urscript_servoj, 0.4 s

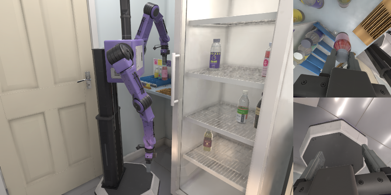R joints 28 -4 38 35 49 27 -93, 200 -90 469, 0 0 -100, 0 -100 0, 94. L joints 161 -10 -61 132 44 -59 -71, 249 487 1124, 1 0 -100, -14 -99 0, 30. Torso joints 841. Base. Camera 395 -1203 1341, -18 94 -30, 98 18 -2
servoj([0.4831, -0.0637, 0.6604, 0.6034, 0.8479, 0.4784, -1.6274]) # right
rq_move(0) # right
servoj([2.8166, -0.1710, -1.0665, 2.3109, 0.7705, -1.0265, -1.2346]) # left
rq_move(173) # left
set_torso([0.841])
set_base([0.000, 0.000, 0.0000])

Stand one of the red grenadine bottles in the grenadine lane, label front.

servoj([0.4838, -0.0638, 0.6592, 0.6064, 0.8429, 0.4800, -1.6216]) # right
servoj([2.7023, -0.0559, -1.5190, 2.2401, 0.8639, -1.1818, -1.2386]) # left
rq_move(200) # left
set_base([0.000, 0.000, -0.0002])
